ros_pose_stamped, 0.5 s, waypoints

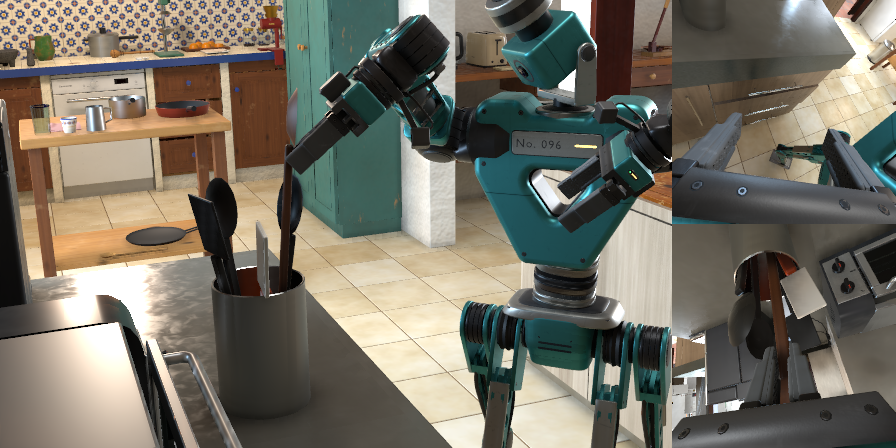R 652 -198 331, 43 -63 -65, 85 52 7, 15. L 342 79 218, 4 -76 -65, -95 -24 22, 94. Camera 1663 364 575, -86 -44 -28, -44 90 -4
right_pose: {position: {x: 0.6522, y: -0.1981, z: 0.3313}, orientation: {x: 0.456, y: 0.785, z: -0.179, w: 0.378}}
right_gripper: {position: 0.0150}
left_pose: {position: {x: 0.3416, y: 0.0794, z: 0.2176}, orientation: {x: 0.743, y: -0.521, z: 0.259, w: 0.330}}
left_gripper: {position: 0.0940}

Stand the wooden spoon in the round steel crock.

right_pose: {position: {x: 0.6645, y: -0.1940, z: 0.2472}, orientation: {x: 0.449, y: 0.790, z: -0.211, w: 0.361}}
right_gripper: {position: 0.0000}
left_pose: {position: {x: 0.3413, y: 0.0792, z: 0.2177}, orientation: {x: 0.743, y: -0.521, z: 0.259, w: 0.330}}
